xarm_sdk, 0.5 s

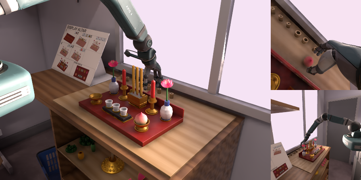R 705 -145 76, -14 3 -99, 96 -24 -14, 60, tips 15 10 125, 24 84 125, 6 84 125. Base. Camera -196 -553 509, 80 43 -42, 48 -88 1
arm.set_servo_cartesian([705.5, -144.7, 76.0, -171.9, 0.0, 76.1])
arm.set_gripper_position(528)
arm.move_thumb(14.7, 9.6, 124.7)
arm.move_index(24.0, 84.0, 125.2)
arm.move_middle(6.3, 84.5, 125.3)
base.move(0.0, 0.0, 0.0)

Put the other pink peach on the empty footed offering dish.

arm.set_servo_cartesian([705.5, -145.5, 43.9, -171.9, 0.0, 76.1])
arm.set_gripper_position(452)
arm.move_thumb(15.2, 14.1, 124.7)
arm.move_index(24.0, 79.9, 125.2)
arm.move_middle(6.3, 79.9, 125.4)
